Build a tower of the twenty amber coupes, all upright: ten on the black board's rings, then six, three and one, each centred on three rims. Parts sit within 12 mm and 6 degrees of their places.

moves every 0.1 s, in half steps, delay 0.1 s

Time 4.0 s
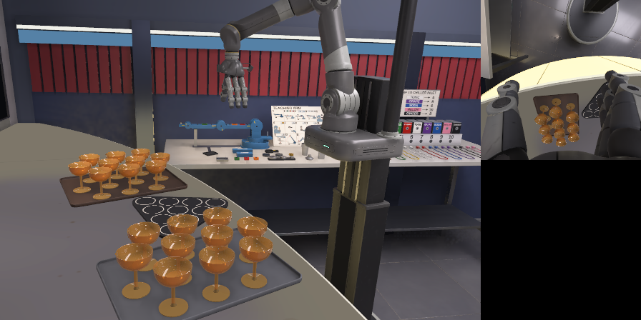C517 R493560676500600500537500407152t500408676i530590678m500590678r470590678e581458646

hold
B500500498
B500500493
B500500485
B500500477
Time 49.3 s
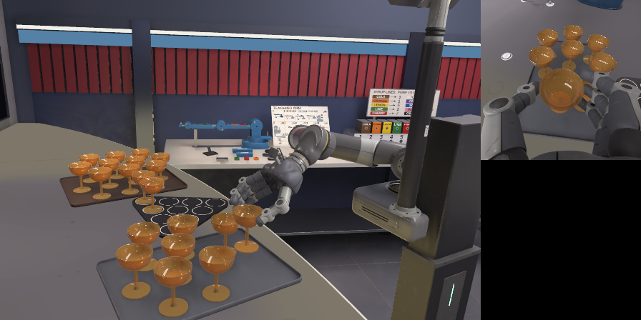C517 R509604489432557454444500583077t500450676i530544678m500550679r470544678e568586617

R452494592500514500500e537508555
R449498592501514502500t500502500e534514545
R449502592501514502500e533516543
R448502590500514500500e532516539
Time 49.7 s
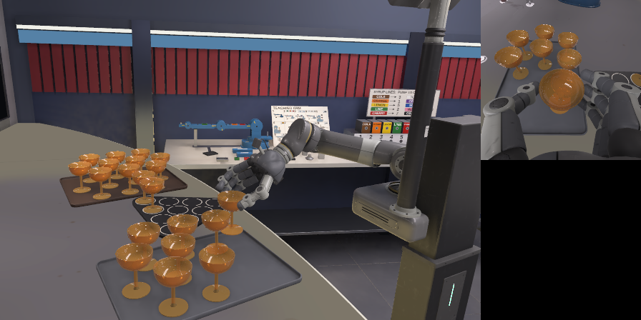C517 R497604510427557461453500588077t500450676i530544678m500550679r470544678e576589628

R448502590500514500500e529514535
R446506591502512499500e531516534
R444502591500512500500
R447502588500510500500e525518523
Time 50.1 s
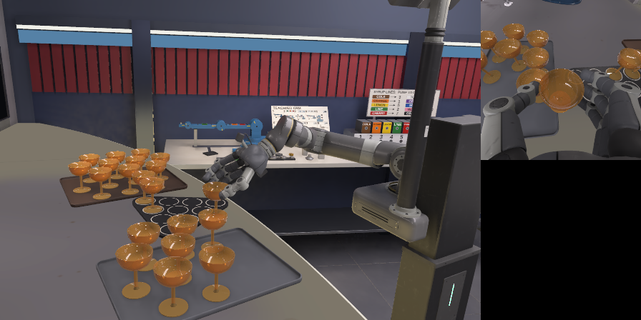C517 R485605530424557468462500592077t500450676i530544678m500550679r470544678e583592635

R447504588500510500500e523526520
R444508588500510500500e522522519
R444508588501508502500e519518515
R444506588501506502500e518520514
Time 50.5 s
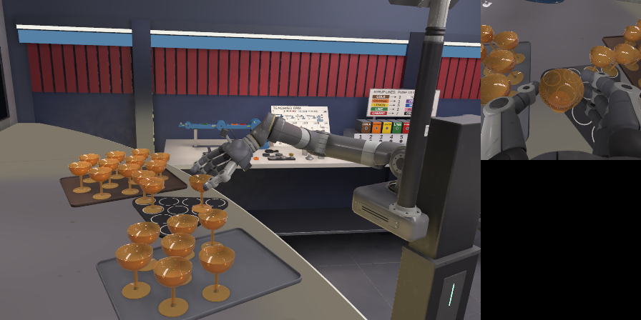C517 R473606550423558473468500595077t500450676i530544678m500550679r470544678e588597639

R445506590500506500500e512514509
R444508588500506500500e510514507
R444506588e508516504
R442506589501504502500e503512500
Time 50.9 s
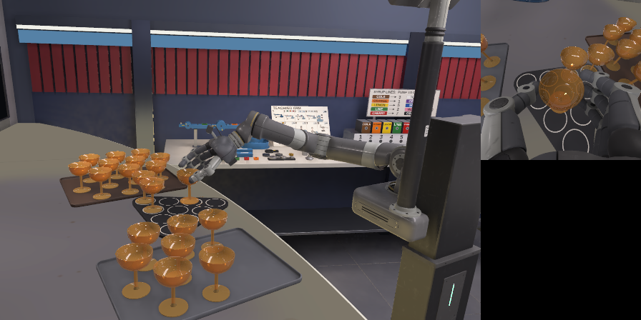C517 R460608570422558476470500596077t500450676i530544678m500550679r470544678e590600640

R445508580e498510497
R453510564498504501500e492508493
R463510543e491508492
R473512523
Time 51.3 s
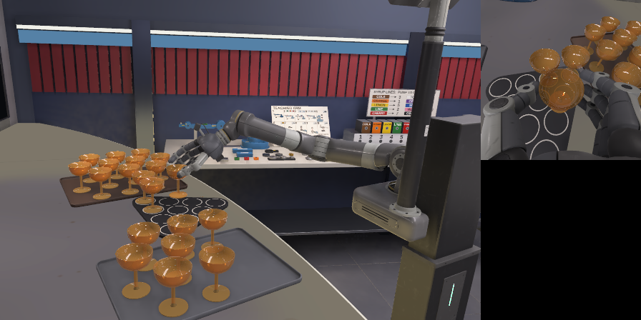C517 R449610585421558477472500596077t500450676i530544678m500550679r470544678e588602639

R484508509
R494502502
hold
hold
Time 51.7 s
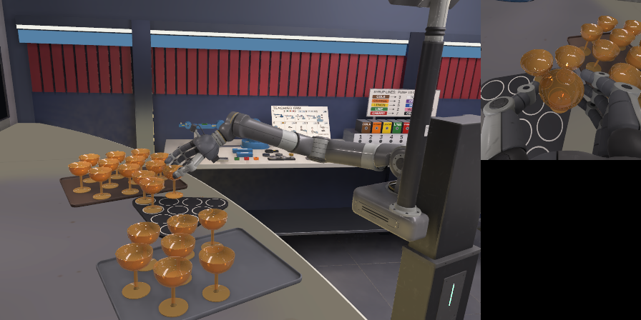C517 R447611586421557478473500596077t500450676i530544678m500550679r470544678e588602638

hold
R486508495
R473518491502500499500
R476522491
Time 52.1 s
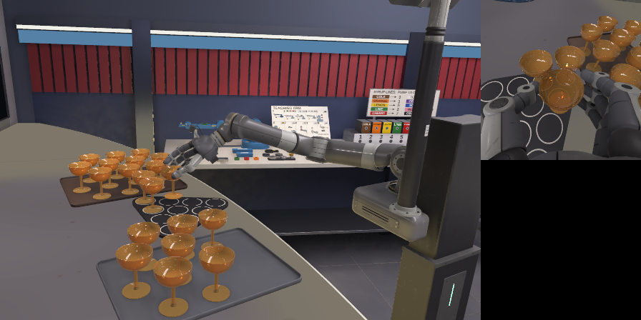C517 R444613585421558478473500596077t500450676i530544678m500550679r470544678e585602636

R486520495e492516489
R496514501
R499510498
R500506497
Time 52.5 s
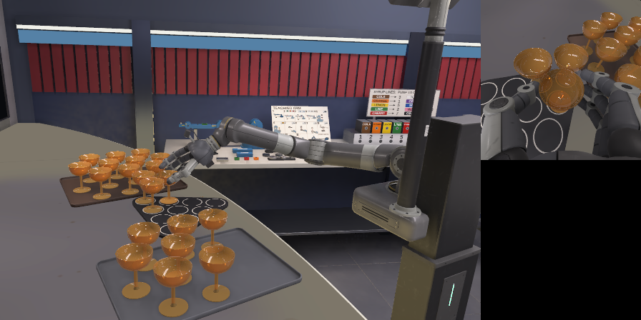C517 R442617584421558478473500596077t500450676i530544678m500550679r470544678e584605635

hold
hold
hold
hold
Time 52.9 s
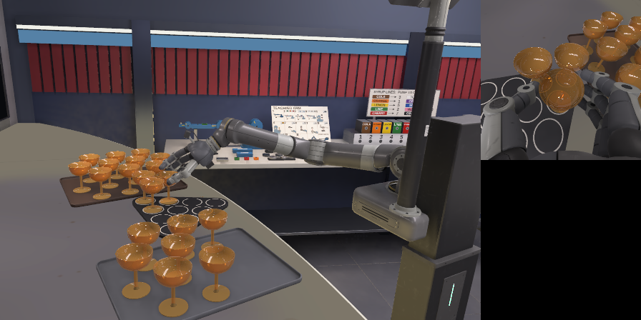C517 R442617584421558478473500596077t500450676i530544678m500550679r470544678e584605635

Rt500501500m500498500
Rt500500499m500499500
Rt500498500i500502500m500502500r500502500
Rt500497500i500503500m500503500r500503500
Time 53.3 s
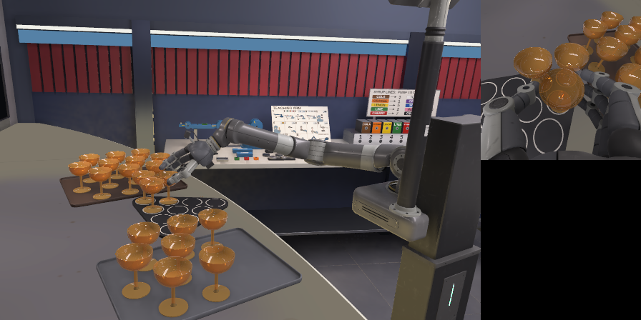C517 R442617584421558478473500596078t500449676i530544678m500551679r470544678e584605635

Rt500496500i500505500m500504500r500505500
R500498500t500492500i500511500m500508500r500511500
R506496501498500501500t500491500i500512500r500512500
R512492503t500493500m500504500
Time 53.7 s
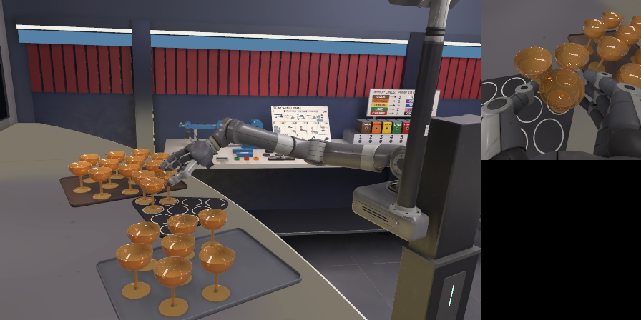C517 R442617584421558478473500596092t500443676i530554678m500558679r470554678e584605635

R528484507
R542476506
R558464504500496500500e537492532
R569456498500492500500e541488534
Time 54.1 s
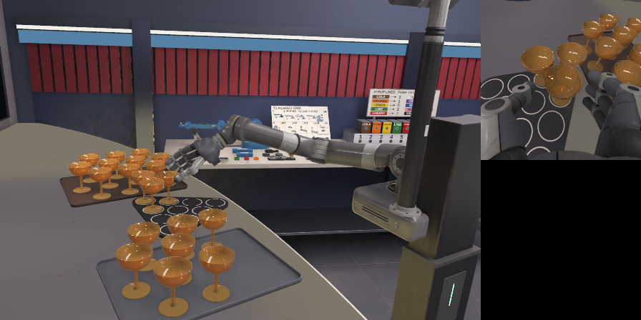C517 R451612585421557477472500596096t500440676i530558678m500559679r470558678e591604640

R577450486499488498500e544484534
R582450473499484498500e536482528
R579456455502482499500e529482521
R572462440502482499500e522482516
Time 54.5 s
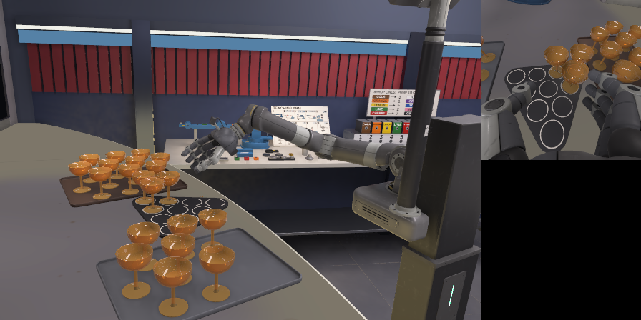C517 R469601579424557469462500593096t500439676i530558678m500559679r470558678e599600647

R564470426499482498500e506482505
R557478416499482498500e497482500
R549488410500484497500e489482496
R544494406499486498500e483486491
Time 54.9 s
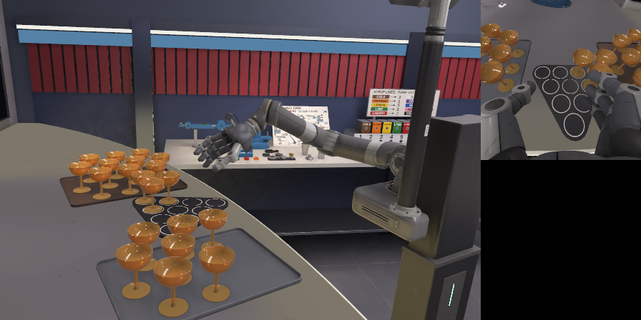C517 R482597561428557460451500587096t500439676i530558678m500559679r470558678e600597648

R538496405500488500500e476484485
R534500403500490500500e470484480
R533506402499490498500e463488475
R530510401500492500500
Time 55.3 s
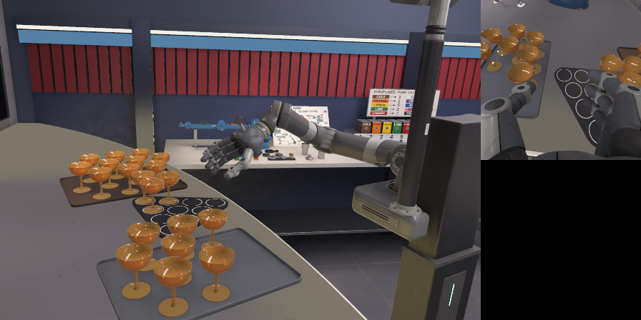C517 R490597539432557455445500583096t500439676i530558678m500559679r470558678e593593643

R529514403500494500500
R528516405500494500500e455496464
R524522416e455512461
R513526432e464508469
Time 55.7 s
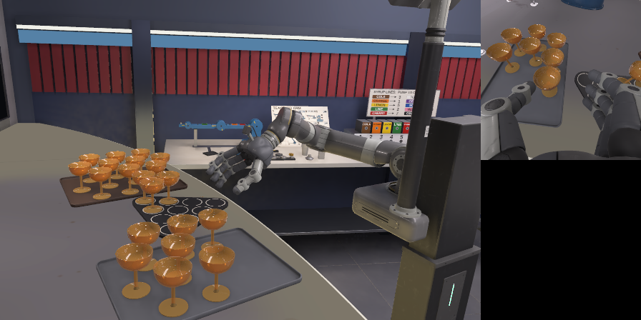C517 R496601519434558453442500581096t500439676i530558678m500559679r470558678e584591636

R504522452498498501500e475506477
R498518471
R499512488500498500500
hold
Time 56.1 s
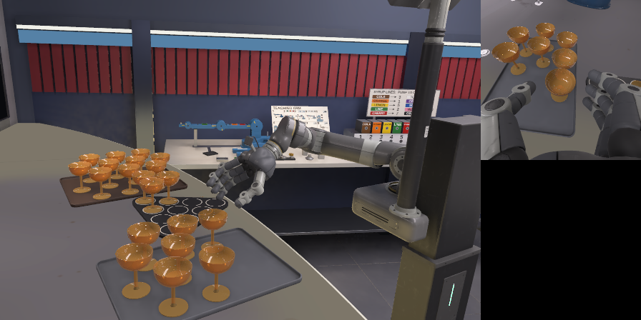C517 R496605511434557452441500581096t500439676i530558678m500559679r470558678e580592632

hold
hold
hold
R484520489e488518484
